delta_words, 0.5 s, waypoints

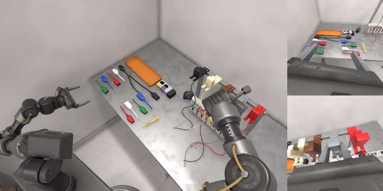R 357 745 485, 60 65 48, 62 0 -78, 34. L -432 923 700, 70 38 61, 58 19 -79, 110. Camera 1191, -6 81 59, 100 7 0

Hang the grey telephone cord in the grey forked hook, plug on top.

R right 2 down 8 away 2 tipaway 0 close 34 L right 0
